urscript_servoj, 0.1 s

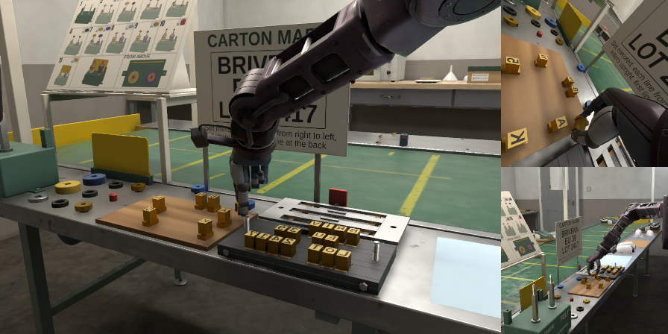R joints 87 41 -119 113 -145 39 -114, 471 -58 27, 1 2 -100, 80 60 2, 12, tips 13 21 104, 13 55 106, 5 37 58, -8 34 52, -18 33 47. Torso joints 616. Base. Camera -54 -371 242, 84 48 -24, 49 -87 -1
servoj([1.5119, 0.7152, -2.0698, 1.9795, -2.5323, 0.6765, -1.9903])
rq_move(216)
set_thumb([0.013, 0.021, 0.104])
set_index([0.013, 0.055, 0.106])
set_middle([0.005, 0.037, 0.058])
set_ring([-0.008, 0.034, 0.052])
set_little([-0.018, 0.033, 0.047])
set_torso([0.616])
set_base([0.000, 0.000, 0.0000])

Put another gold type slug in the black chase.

servoj([1.6012, 0.7170, -2.0687, 2.0204, -2.4307, 0.7007, -2.0206])
rq_move(255)
set_thumb([0.013, 0.029, 0.103])
set_index([0.014, 0.047, 0.104])
set_middle([0.005, 0.037, 0.057])
set_ring([-0.008, 0.034, 0.050])
set_little([-0.017, 0.033, 0.046])
